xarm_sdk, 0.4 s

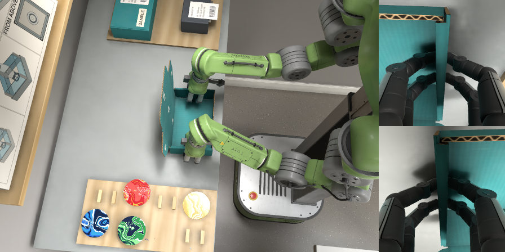R 486 -123 30, 15 1 -99, -4 100 0, 5, tips 18 -10 143, 18 12 145, -18 11 145, -18 -10 143. L 476 104 30, 15 0 -99, -4 100 0, 5, tips 18 10 144, 18 -12 144, -18 -12 145, -18 9 144. Base. Camera 443 458 1287, 3 -34 -94, -100 -9 0
right.set_servo_cartesian([486.2, -123.4, 30.3, 179.7, 8.9, -177.8])
right.set_gripper_position(35)
right.move_thumb(17.9, -9.6, 143.1)
right.move_index(18.4, 11.6, 145.1)
right.move_middle(-18.4, 11.4, 144.9)
right.move_ring(-18.4, -9.8, 143.0)
left.set_servo_cartesian([476.0, 103.7, 30.3, -179.8, 8.9, -177.9])
left.set_gripper_position(36)
left.move_thumb(18.3, 9.5, 144.0)
left.move_index(18.4, -11.8, 144.2)
left.move_middle(-18.4, -11.8, 144.6)
left.move_ring(-18.4, 9.4, 144.5)
base.move(0.0, 0.0, 0.0)

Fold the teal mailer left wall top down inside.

right.set_servo_cartesian([486.1, -123.4, 34.2, 179.8, 9.0, -177.8])
right.set_gripper_position(95)
right.move_thumb(17.8, -16.9, 144.0)
right.move_index(18.4, 18.8, 145.6)
right.move_middle(-18.4, 18.5, 145.3)
right.move_ring(-18.4, -16.5, 143.9)
left.set_servo_cartesian([475.6, 103.7, 34.3, -179.8, 8.9, -178.0])
left.set_gripper_position(95)
left.move_thumb(18.3, 16.6, 144.4)
left.move_index(18.4, -19.0, 144.7)
left.move_middle(-18.4, -18.6, 145.0)
left.move_ring(-18.4, 17.0, 144.8)
